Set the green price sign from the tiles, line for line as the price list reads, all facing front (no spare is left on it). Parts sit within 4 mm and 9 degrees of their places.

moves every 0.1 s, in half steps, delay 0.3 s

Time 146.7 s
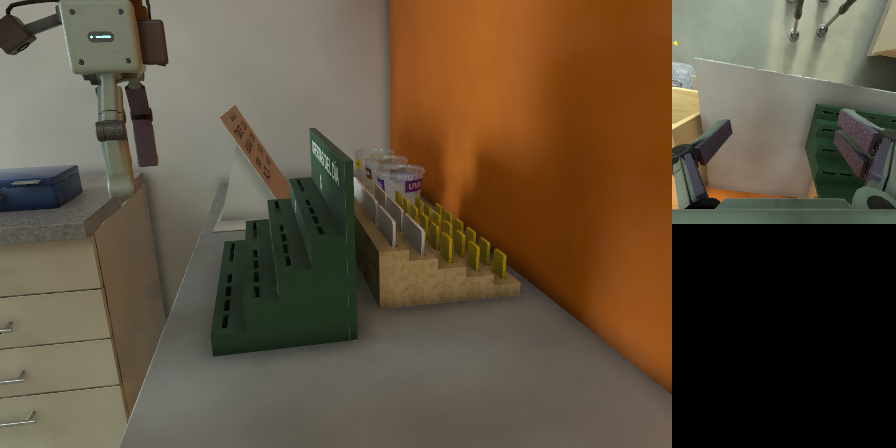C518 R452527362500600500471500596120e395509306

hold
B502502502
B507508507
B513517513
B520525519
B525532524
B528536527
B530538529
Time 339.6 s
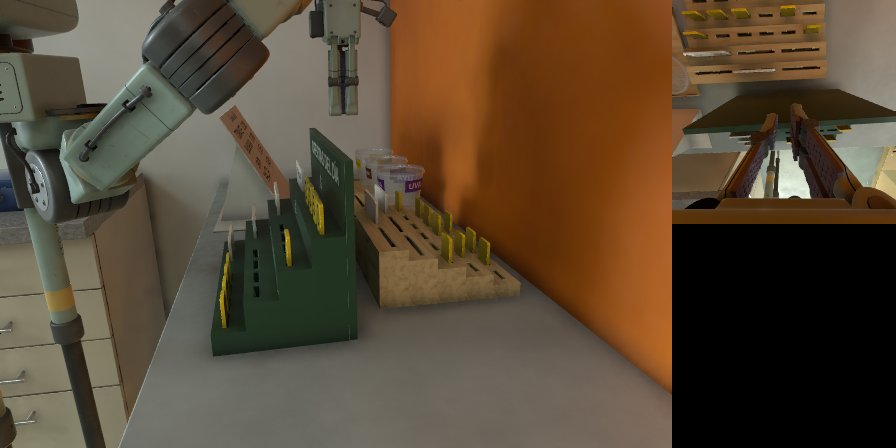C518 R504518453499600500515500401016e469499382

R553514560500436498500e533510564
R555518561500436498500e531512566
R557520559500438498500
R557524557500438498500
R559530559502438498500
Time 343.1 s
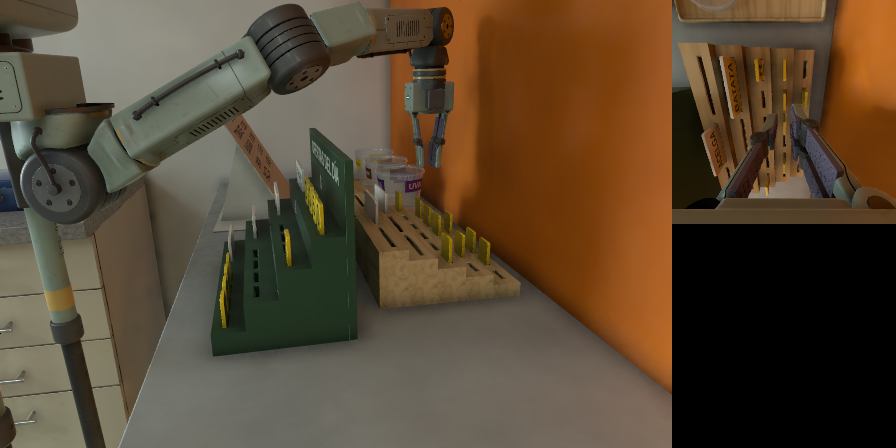C518 R545551498500600500599500513016e484498433

R500560500
R500552500
R500542500
R500534500
R500526500
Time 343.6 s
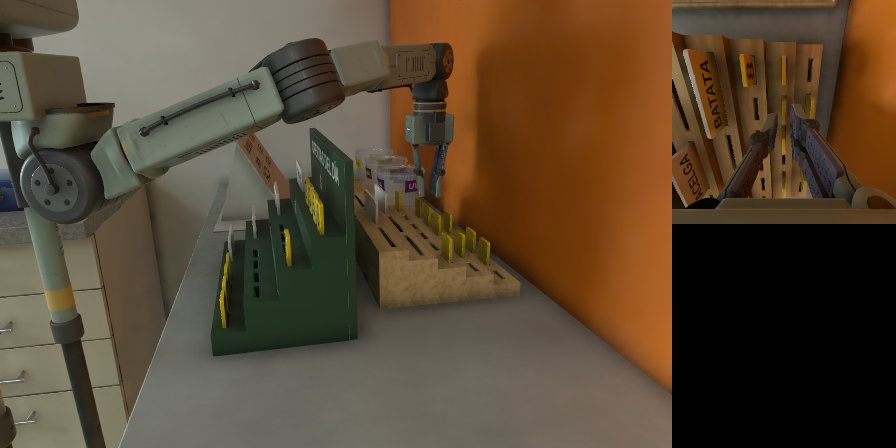C518 R546566498500600500599500513016e489509428

R500518500
R500508500
R500502500
hold
hold
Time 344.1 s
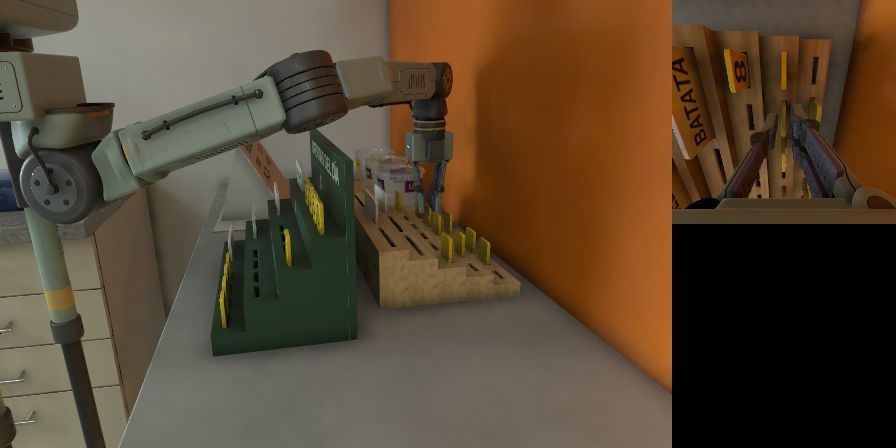C518 R546573498500600500599500514016e490513427

R500500500500500500484
hold
hold
hold
hold
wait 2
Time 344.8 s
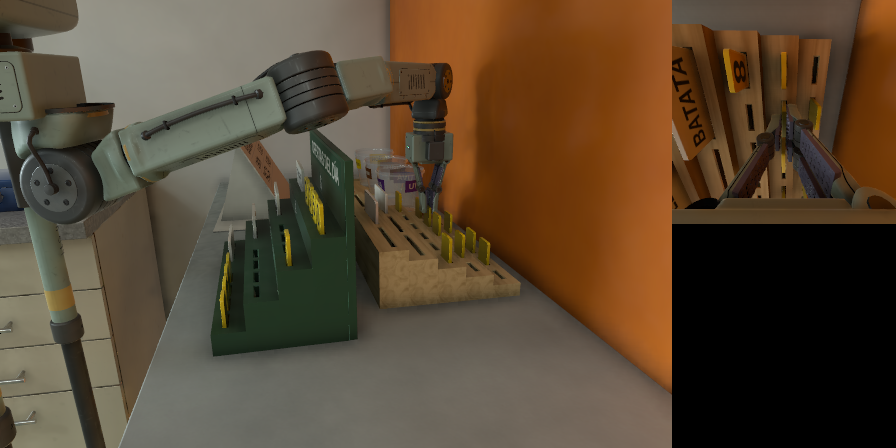C518 R546574498500600500599500513005e490513427

hold
R500498500
R500496500
R500484500
R500470500
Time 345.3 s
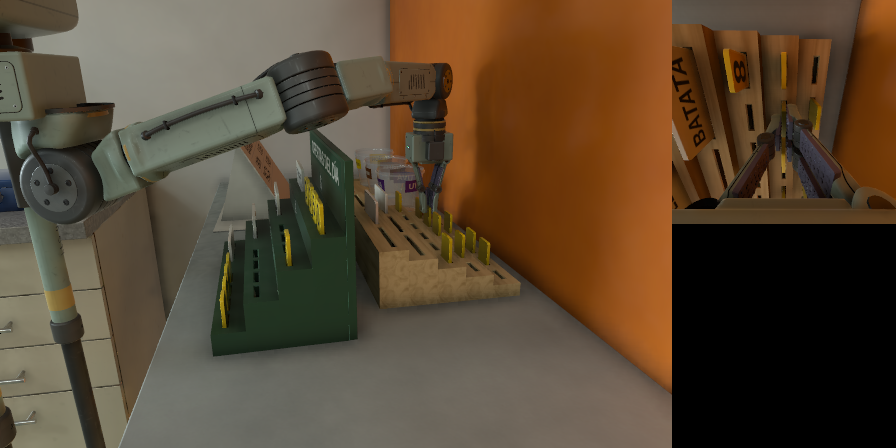C518 R546574498500600500599500513004e490513427

R500448500
R500426500
R489416506500506500500
R468420514500514500500
R444424523500530500500e486468499
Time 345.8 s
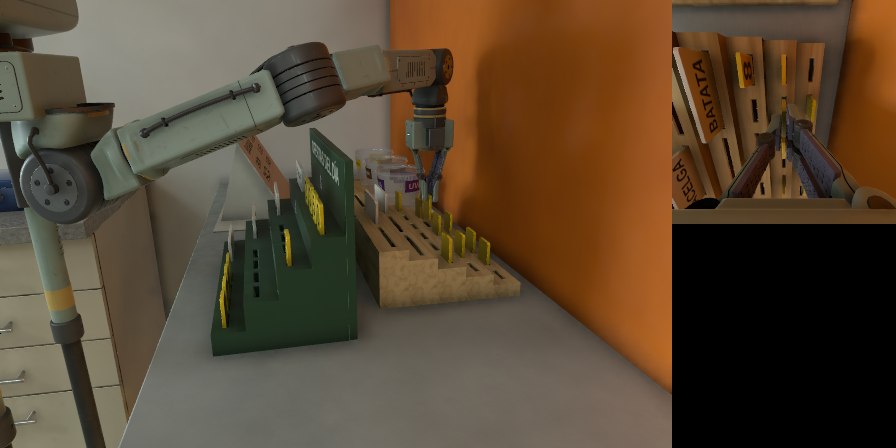C518 R546565498500600501599500513004e489510427

R418430532500548500500e489478492
R403436533500560502500e491482492
R395442531500564502500e491482492
R395450523500566502500e493486492
R396456517500566502500e492484490
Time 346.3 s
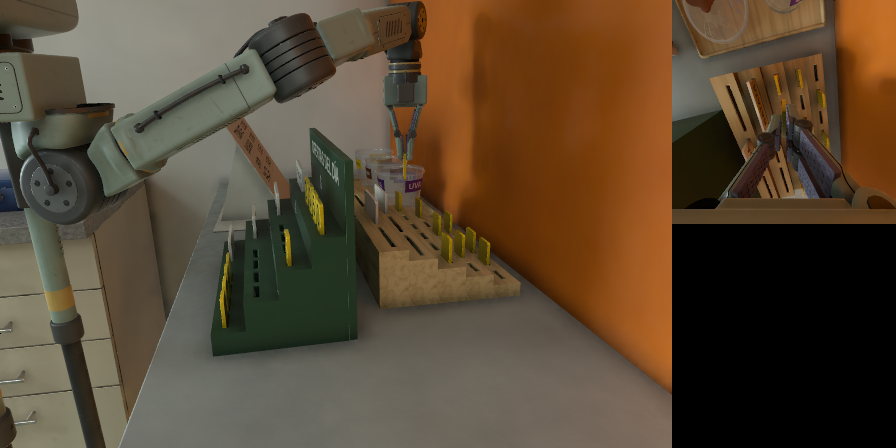C518 R531544504501600501599499486004e486501428

R398460509499566504500e492486490
R400462499499566504500e489484485
R400464489500566502500e490486478
R407466476500564502500e492490472
R412470463500566502500e495498464
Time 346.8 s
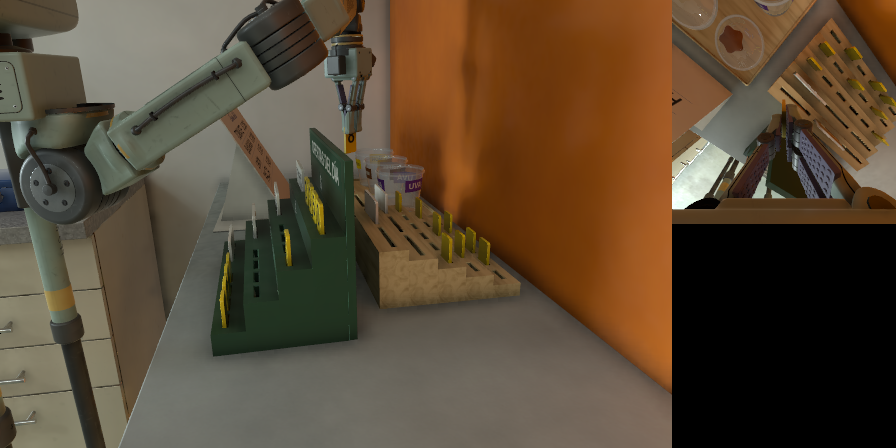C518 R504531509501600500573500432004e483496425

R419474448500566502500e486490450
R432478435499564504500e482490439
R441482420499564504500e480498428
R457488411499564504500e471496416
R469492404500566502500e457488405
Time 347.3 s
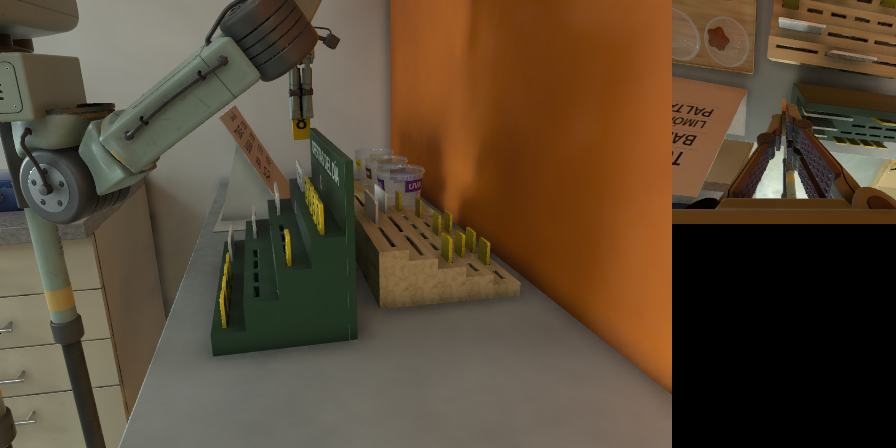C518 R480523499502600501521500402004e480493415

R478496399500566502500
R489502396500566502500
R498508393499566504500
R504510393499564504500
R511514392498564502500e427518411
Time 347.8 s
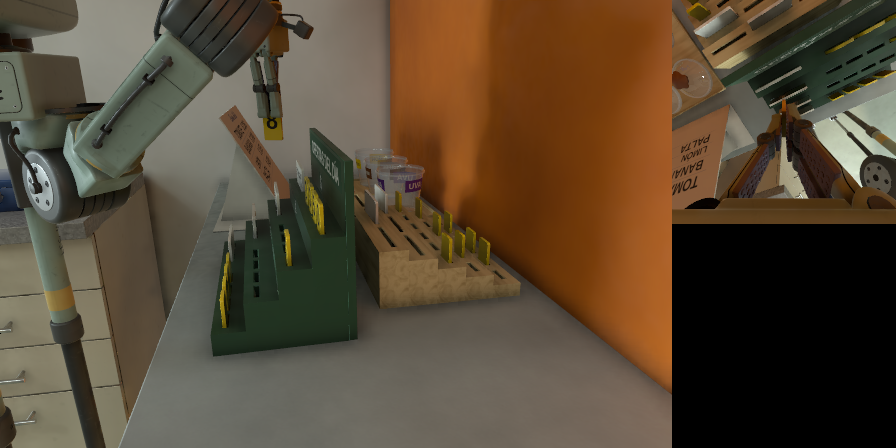C518 R471521474501600501462502407004e470491392

R516520387498566502500
R522528386500564502500
R527536383500564502500
R527544393498556500500
R526552405498546500500e426526454
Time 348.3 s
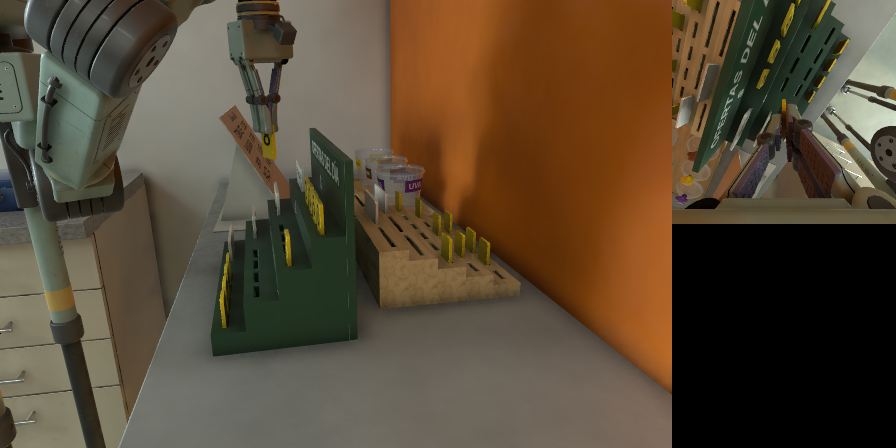C518 R472524448500600501420501441004e450494366

R521558429498530500500e446528466
R513562458
R508560479
R504554493500500500500
R500544500
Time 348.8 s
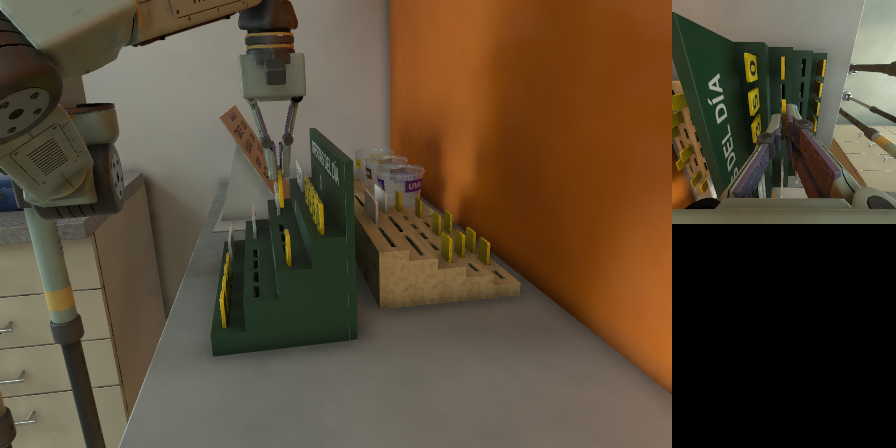C518 R479538421500600501401500484004e430503351

R500532502
R500518500
hold
hold
hold
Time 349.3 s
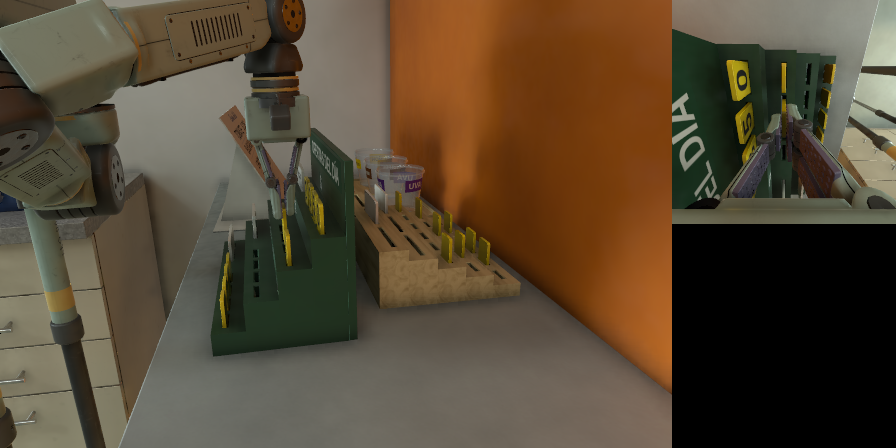C518 R480550419500600500401500484004e428509348

R500500500
R500502498498500500500
R500506498
R500510500
R500510500
R500510500
R500510500
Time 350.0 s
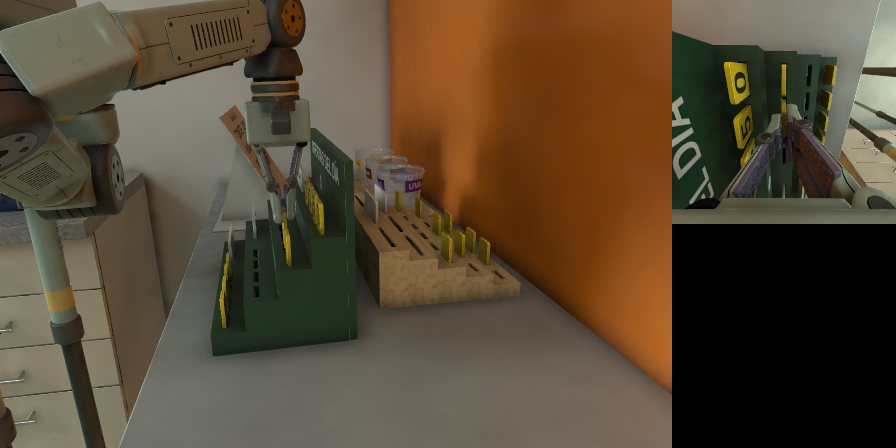C518 R480551419500600500401500484004e428509347

R500512500
R500512498
R500512498
R500510500
R500510502
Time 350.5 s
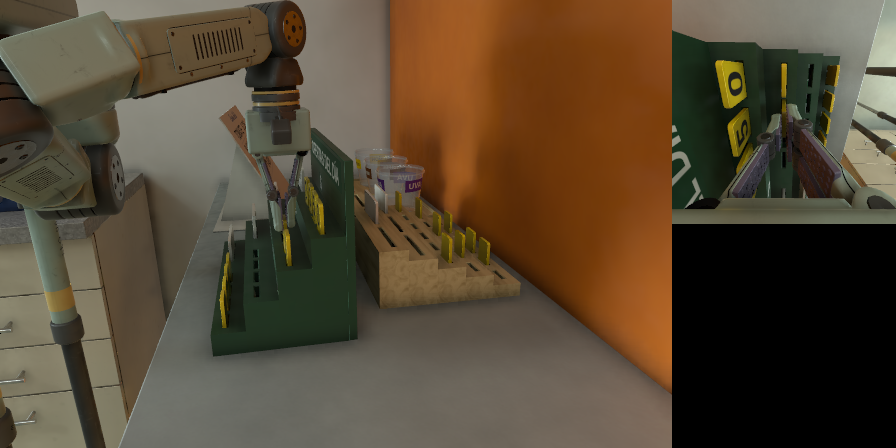C518 R480554419500600500401500484004e428510347

R500510502
R500500500
hold
hold
hold
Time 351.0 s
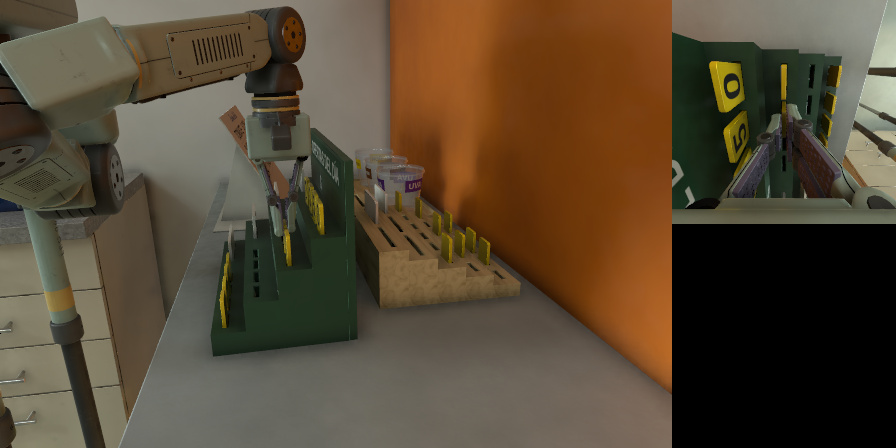C518 R480556419500600499401500484004e428511347

hold
hold
R500500500500500500510
hold
hold
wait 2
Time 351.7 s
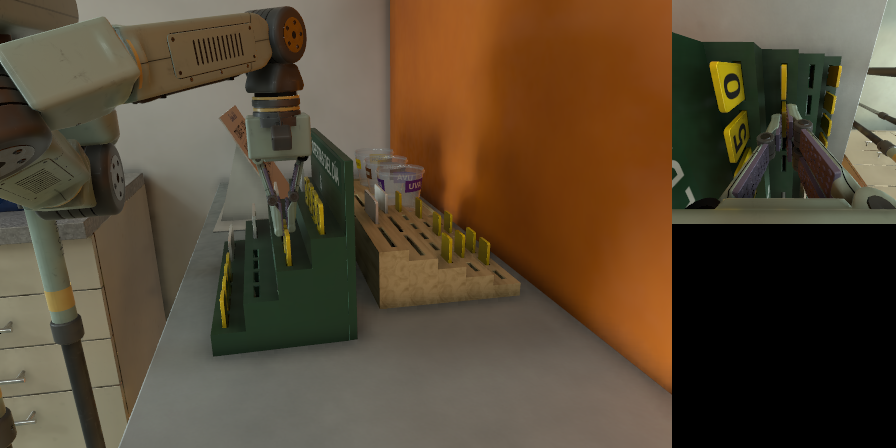C518 R480556419500600500401500484004e428511347

R500498502
R500494502
R500480500
R500464500
R499442506500492500500
R501426516500478500500
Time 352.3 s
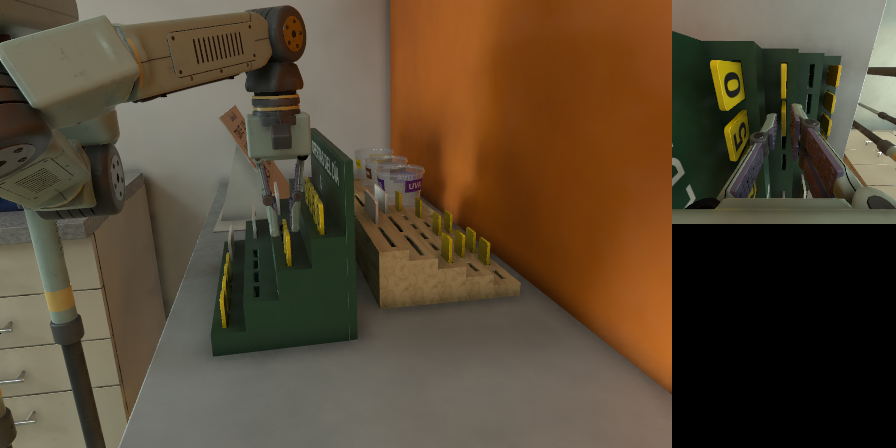C518 R480555419500600500401500484016e428511347

R503418533500460500500
R508420551500446500500e566478536
R515428564500438502500
R520442570500438502500
R526454573500438500500
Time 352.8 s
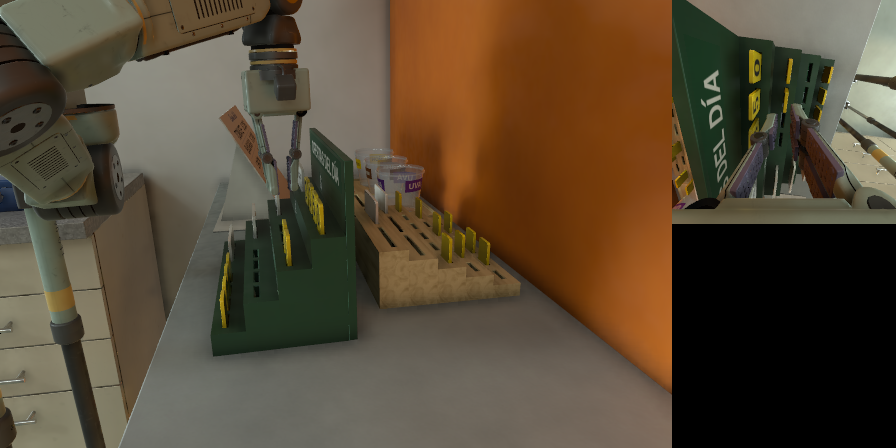C518 R480541421501600500404500473016e432504351

R531460574500436500500
R536470573500436500500
R538478571500438500500e578504567
R540484570500438498500e573510569
R543488568500438498500e563508569
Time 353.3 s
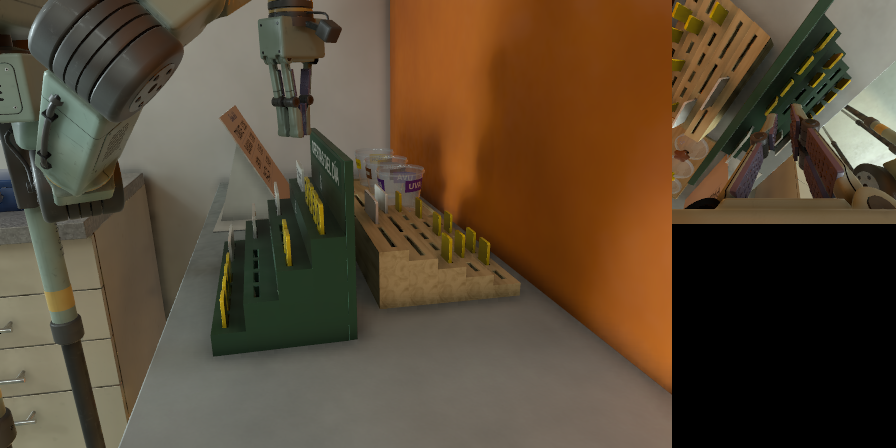C518 R486523441500600500438500422016e453499365

R545492567500438500500e549500568
R548496565500438500500e539496566
R548498563502438498500e534496562
R550500564502436498500e531498564
R550504562500438498500e530502563
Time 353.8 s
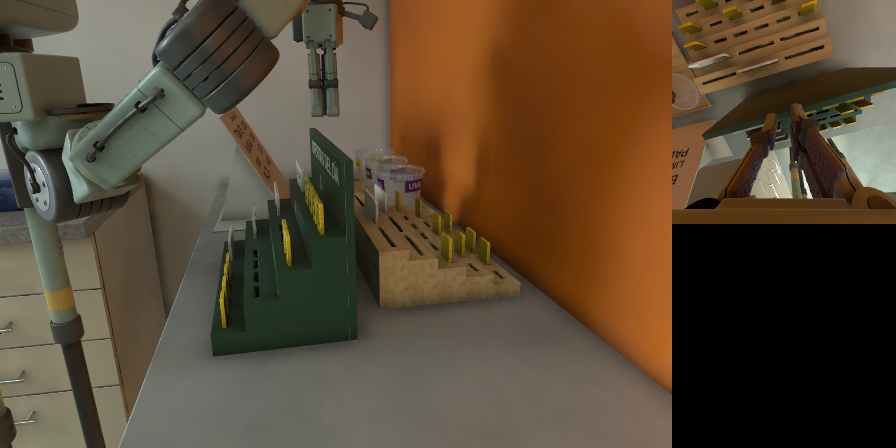C518 R496519458500600499486499401016e472500384

R552508562500438498500e527504565
R555512561502438498500e525506565
R555514559502438498500e523510566
R557518561500436498500e522514570
R558522563500436498500e519514574
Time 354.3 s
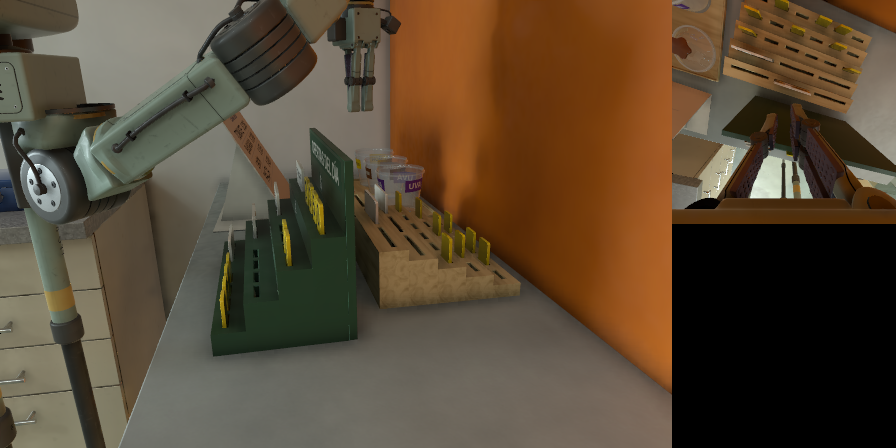C518 R510519477499600499549500413016e480499403

R560526564502436498500e517516575
R561528562502438498500e513520576
R562536562501436496500
R560542564501438496500
R559550561500442498500
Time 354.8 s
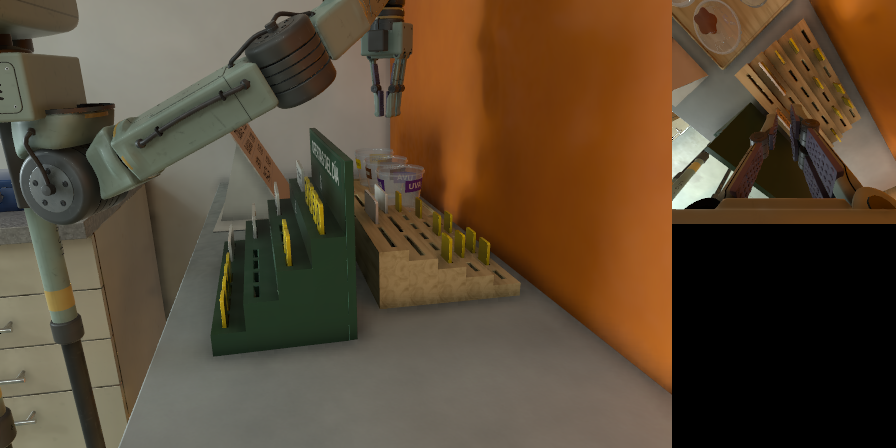C518 R525524493499600500589501454016e486503423

R554556556500448498500
R538558541501468496500
R523558525
R512544511
R505532503
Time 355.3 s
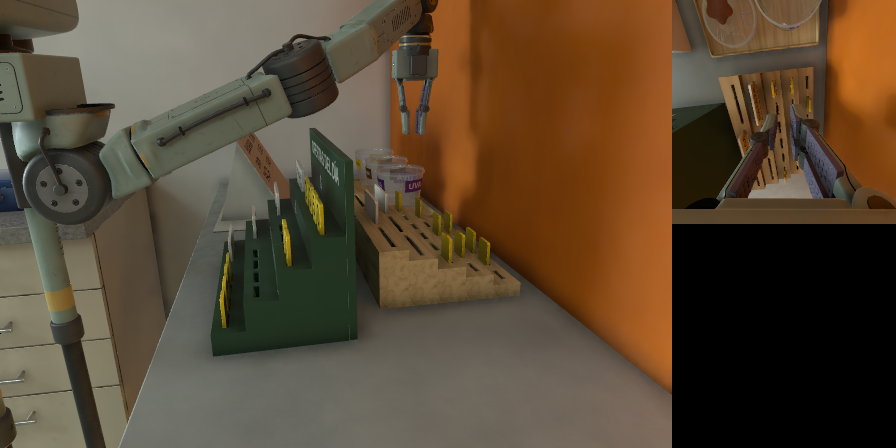C518 R540535510499600499600501508016e487509447

R502518498
R500506498502500500500
hold
hold
hold
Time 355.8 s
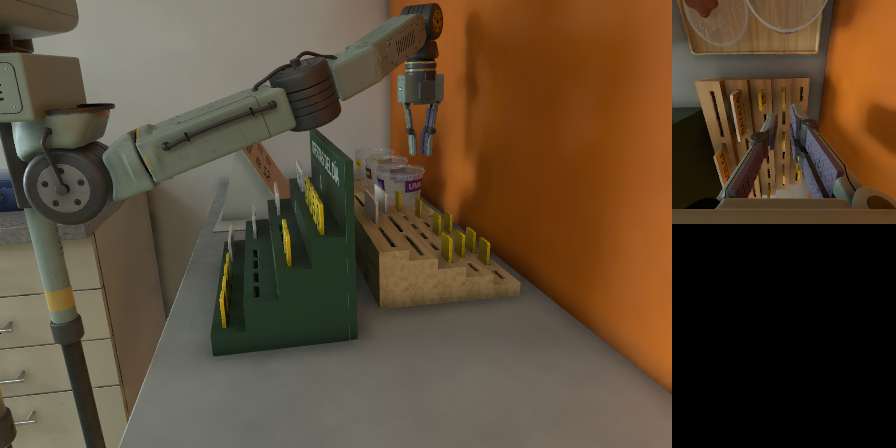C518 R544546513500600500599500513016e488514448

Re496488499
Re493474496
R500498500e488464498
Re486462499
Re485466501
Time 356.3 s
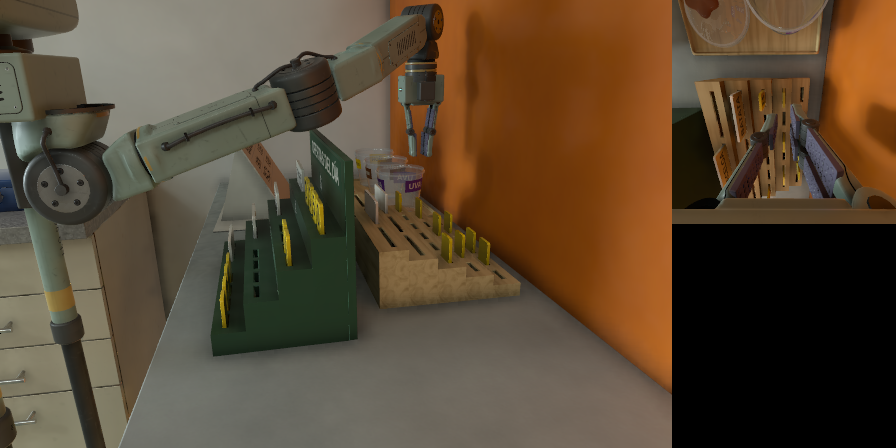C518 R544546513500600500599500513016e488513447

Re485466503
Re485466505
Re484470507
R500500500e484470509
Re484476509
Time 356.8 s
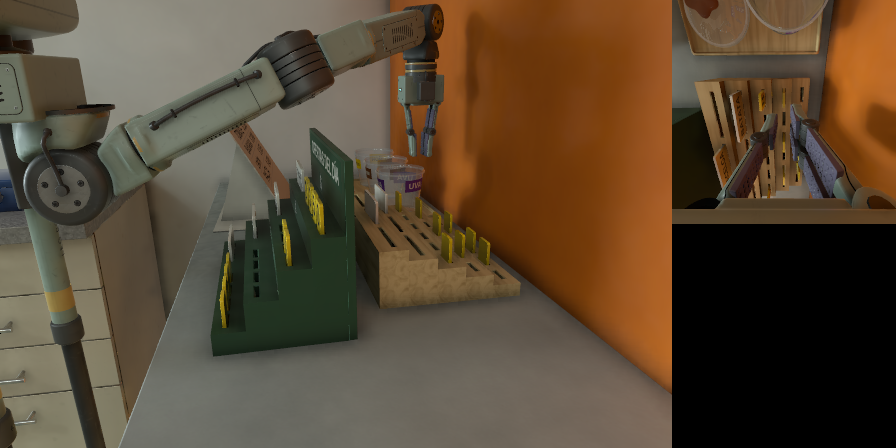C518 R544546513500600500599500513016e484504447

hold
hold
hold
R500514500
R500528500e513516486
